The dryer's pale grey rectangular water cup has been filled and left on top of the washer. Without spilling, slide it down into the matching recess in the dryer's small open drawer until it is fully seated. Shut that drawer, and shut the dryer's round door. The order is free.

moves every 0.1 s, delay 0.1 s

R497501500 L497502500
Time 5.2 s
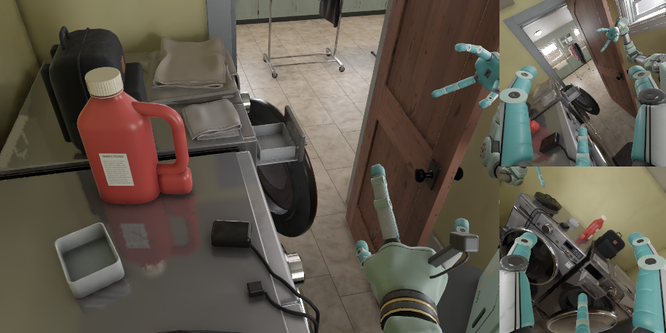C540 R626609465408507461460479589142t500418647i571541647m429541647e680675483 L553600345523507597597497477142t500582647i571459647m429459647e514657260

R498497501 L498497500
R498490501e505487499 L498491500e505484493
R498482501e506479499 L498484500e504476494
R498478500e504476499 L498480499e506472491
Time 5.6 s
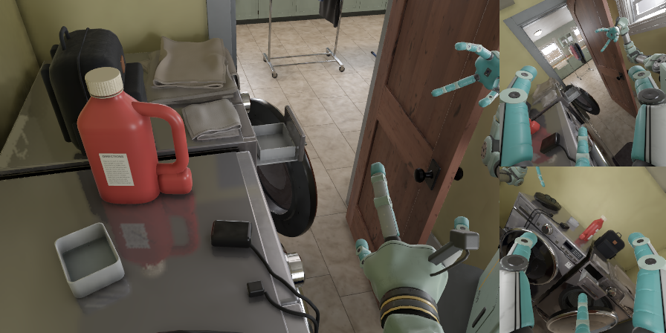C540 R626606465408507461460479589142t500418647i571541647m429541647e680672483 L553597345523507597597497477142t500582647i571459647m429459647e514654260

R498482500e503480499 L498483499e506476491
Re502489499 Le506484490
hold
hold
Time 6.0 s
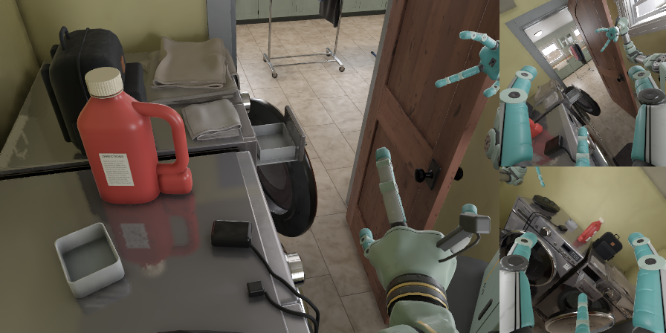C540 R626601465408507461460479589142t500418647i571541647m429541647e679667483 L553593345523507597597497477142t500582647i571459647m429459647e514649259

hold
hold
hold
L495499503498495497500t500499500i499501500m501501500
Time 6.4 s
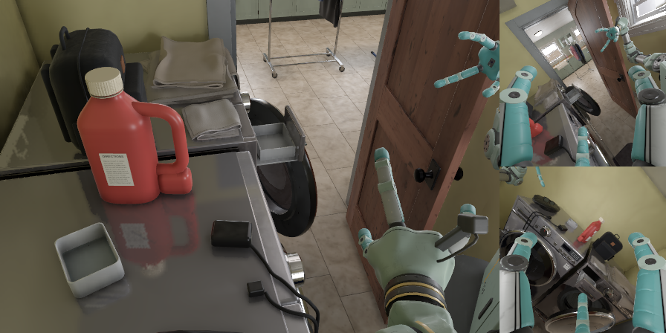C540 R626601465408507461460479589142t500418647i571541647m429541647e679668483 L553593345523507597597497477142t500582647i571459647m429459647e514649260

L491500507496490494500t500494502i492504503m508504503
L487500513494483491500t500497500i497502500m503502500
L483501516492479489500t500495501i494504502m506504502
L480501519491475487500t500487503i483510504m517510504
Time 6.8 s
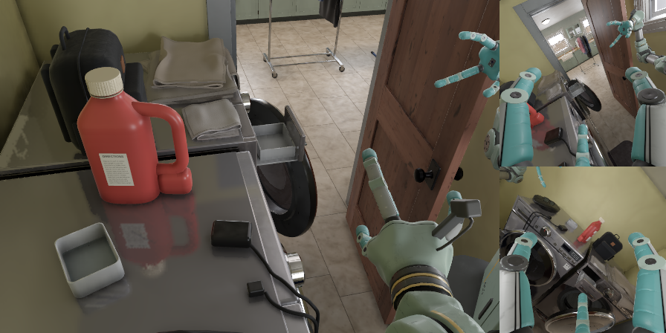C540 R626601465408507461460479589142t500418647i571541647m429541647e679667483 L549593349507513599599487495137t500577647i566462648m434462648e515642259

L478501521491473486500t500497499i498501499m501501499
L477501522491472486500m497498497
L475501522492471487500t500499497i503498496m497498496
L473502522493471488500t500498499i500500498m500500498
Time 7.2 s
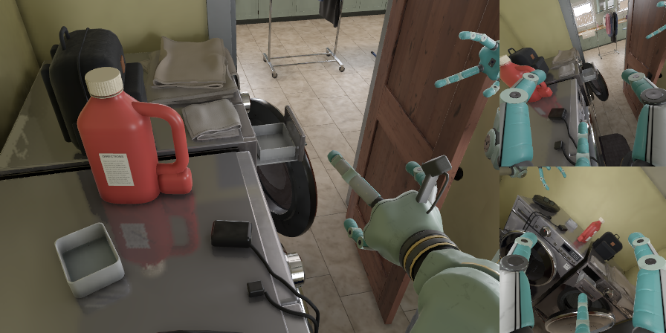C540 R626601465408507461460479589142t500418647i571541647m429541647e679667483 L540594356476526594591471531127t500572647i561465647m438464647e515628265

L471503522494471489500t500492500i495503499m505503499
L468505523494470489500
L464508523495469490500t500492500i493504500m507504500
L457511523496469492500t500492500i491505500m510505500
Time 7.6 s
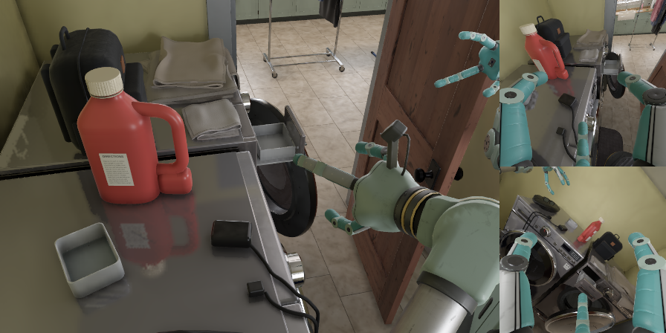C540 R626601465408507461460479589142t500418647i571541647m429541647e679667483 L528596364448537577568463564113t500564647i556468646m444468646e517613276

L451515522497469493500t500493500m508504500
L443519519498469494500t500494500i489506500m511506500
L436524515498469494500t500494500i489506500m511506500
L431527508496469494500t500494500i489506500m511506500
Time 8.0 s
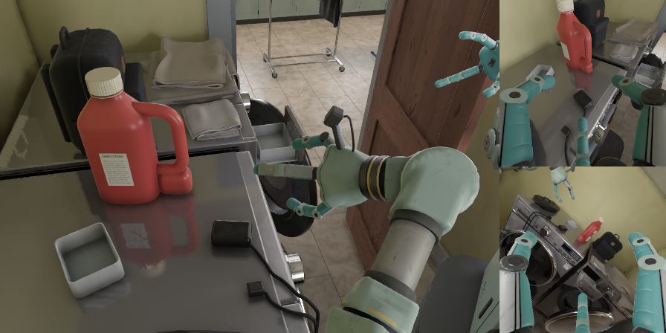C540 R626601466408507461460479589142t500418647i571541647m429541647e679667483 L508602370426545550535461585088t500555647i544475647m457475646e518606286

L429530502495470493500t500493500i490506500m510506500e509483515
L430531496494470491500t500493500i490506500m510506500e511482513
L430531490494471489500t500490500i490506500m510506500e510484512
L431530486496472486500t500488500i490506500m510506500e505490513
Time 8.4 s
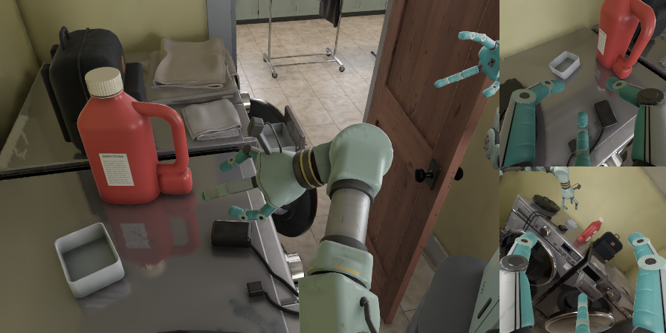C540 R626601465408507461460479589142t500418647i571541647m429541647e680667483 L482613368419556516496466594063t500545647i531482647m469482647e519603295

L431531483499474484500t500488500i490506500m510506500
L430532481503476482500t500488500i496503500m504503500
L430533479507479480500t500488500i496502500m504503500
L433530479510483480500t500494498i491505497m509505497
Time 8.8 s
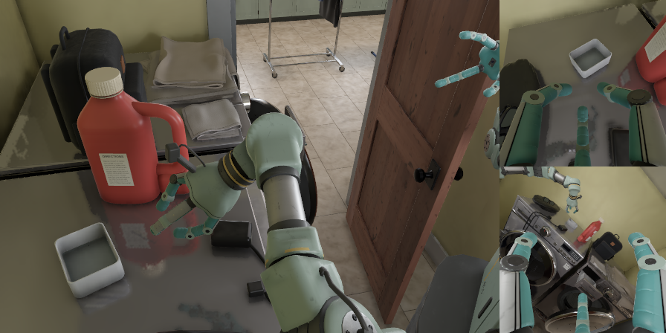C540 R626601466408507461460479589142t500418647i571541647m429541647e680667483 L458624360431572494459469586040t500529647i524487647m477487647e515607304

L439527481512487480500t500498500i498501500m502501500
L451521486511491484500t500494499i494503498m506503498
L463515492509494488500t500486495i486508493m514508493
L477508498505497493500t500499500i501500500m499500500
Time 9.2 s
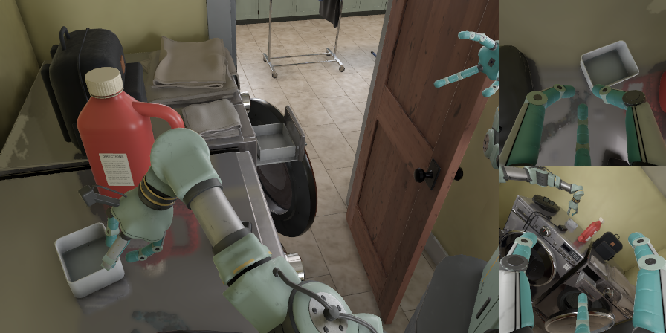C540 R626601465408507461460479589142t500418647i571541647m429541647e680667483 L440634353450587496440469574014t500518643i512493642m489493642e512613314

Lt500504502i507496503m493496503
hold
L495500501
hold
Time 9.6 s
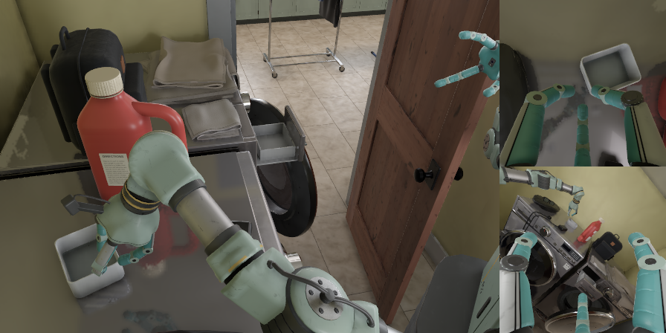C540 R626601466408507461460479589142t500418647i571541647m429541647e680667483 L440634353452587497439469573032t500524646i521488646m479488646e512614317

hold
L488509502
L483518503i499500500m501500500
L478526503t500496499i495503498m505503498
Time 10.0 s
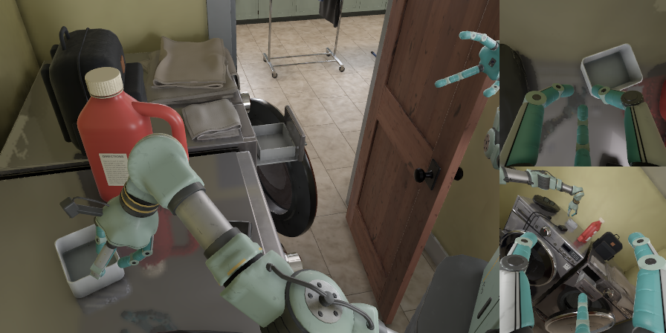C540 R626601465408507461460479589142t500418647i571541647m429541647e680667483 L438637353452587497439469573033t500524647i521488647m479488646e511615317

L477527503t500497500i497502500m502501500
L479525502t500497499i496502499m504502499
L481521502t500498501i499500501m501500501
L484516501t500498500i498501500m502501500
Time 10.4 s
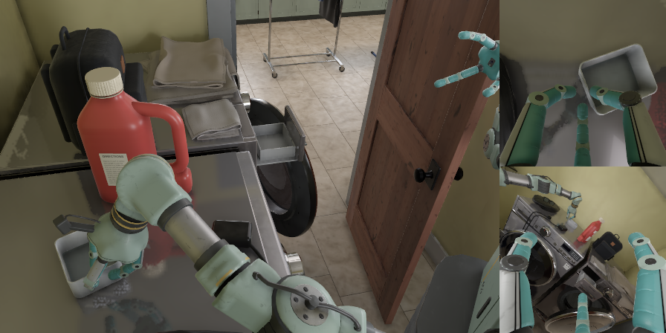C540 R626601466408507461460479589142t500418647i571541647m429541647e680667483 L432647353452587497439469573024t500520646i517490646m483490646e509621319

L486512501t500494498i493504497m507504497
L490507501t500498499i498501499m501501499
Lt500495498i494504497m506504497
L493501501t500491496i490506495m510506495
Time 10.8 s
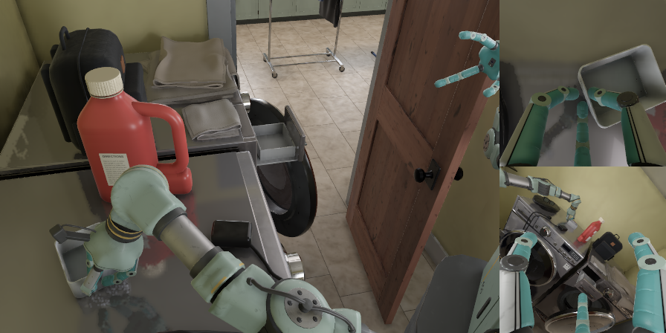C540 R626601465408507461460479589142t500418647i571541647m429541647e680667483 L431650353451587497439469573016t500517645i513492644m487492644e508623319

Lt500492497i491505496m509505496
Lt500493497i492504496m508505496
Li495503497
Lt500492497i494503497m507506496
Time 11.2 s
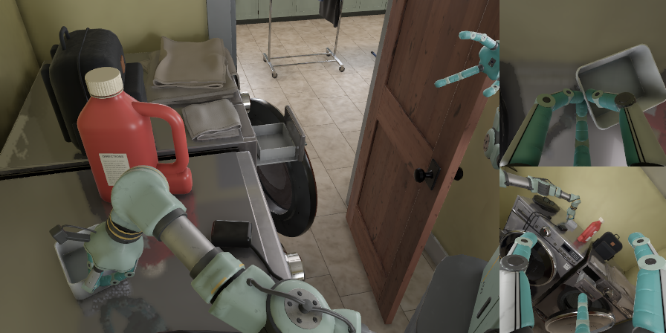C540 R626601466408507461460479589142t500418647i571541647m429541647e680667483 L430650353452587497439469573003t500512644i506497641m493494642e508623319

L494499502
L496494502
L499489502i493504497m507506496
L503481502t500492496i493504496
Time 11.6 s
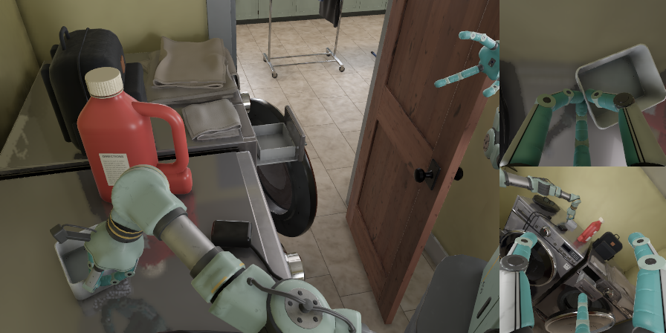C540 R626601465408507461460479589142t500418647i571541647m429541647e680667483 L431648353452588497439469573002t500512644i506496642m494494642e508622319

L506477502t500491496
L508475502m508507495
L507477502t500490495i492504495
L504482502t500489494m507508495
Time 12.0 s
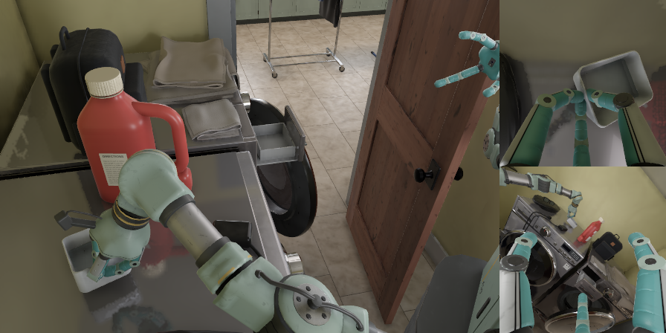C540 R626601465408507461460479589142t500418647i571541647m429541647e680667483 L436639353451587497439469573003t500513645i506497642m495493643e510617318

L501487502i491504495
hold
hold
L494499502
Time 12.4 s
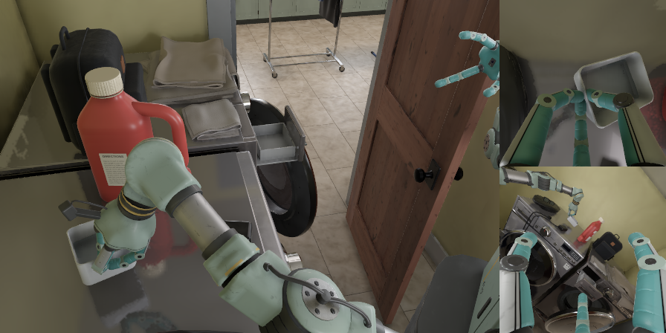C540 R626601466408507461460479589142t500418647i571541647m429541647e680667483 L438637353452587497439469573002t500512645i506497642m495493643e511615318

hold
hold
hold
hold
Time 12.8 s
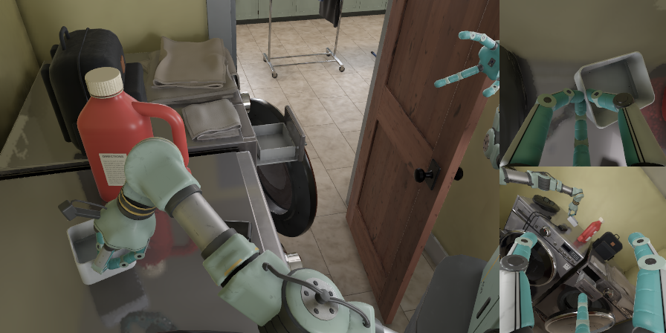C540 R626601465408507461460479589142t500418647i571541647m429541647e680667483 L438637353452587497439469573002t500512645i506497642m495493643e511615318

L493500501501500500500
L492500501
L492501501
hold
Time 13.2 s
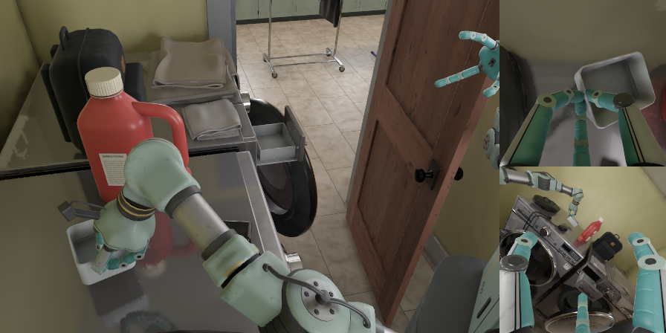C540 R626601465408507461460479589142t500418647i571541647m429541647e680667483 L437637353452587497439469573002t500512645i506497642m495493643e511615318

Lt500489494
hold
Lm507508495
L497497503
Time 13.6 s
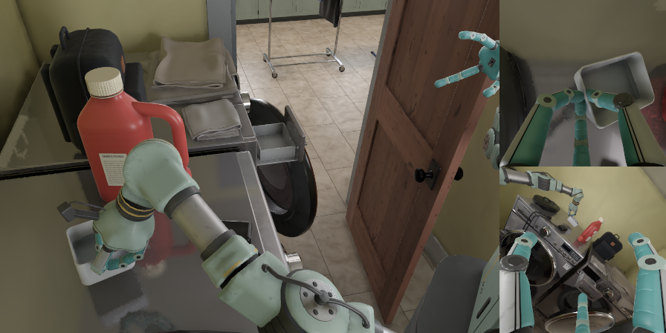C540 R626601465408507461460479589142t500418647i571541647m429541647e680667483 L437637353452587497439469573002t500512645i506497642m495493643e511616318

L505494506
L515491511501499500500
L528488517
L538486521502499500500
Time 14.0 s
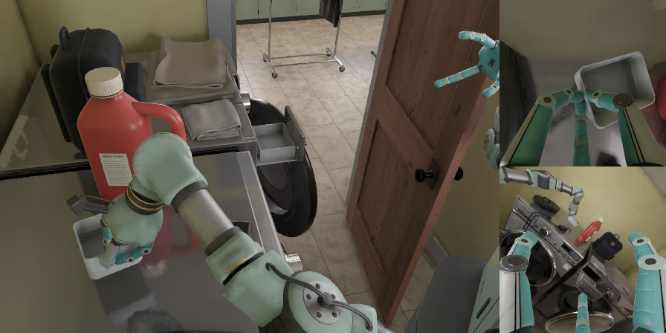C540 R626601465408507461460479589142t500418647i571541647m429541647e680667483 L443635357451587497439468572002t500512645i506497642m495493643e512613315

L546486523502499500500t500489494e508481471
L550488524502498500500
L552492525502499500500
L553494525503499500500
